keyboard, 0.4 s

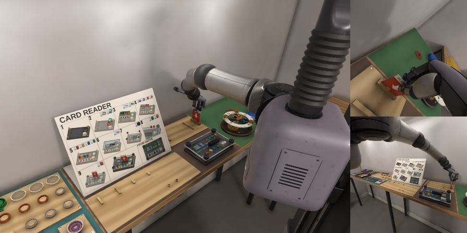R 155 646 1125, 0 100 0, 75 0 67, 0, tips 13 33 105, 20 45 106, 5 45 106, -8 34 55. Base. Camera 724, 3 52 85, 100 -6 0

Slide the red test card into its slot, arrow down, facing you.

> r30 s1 q1 thumb 1 8 -3 index -1 -2 -2 middle -1 -3 -2 ring 0 0 -3
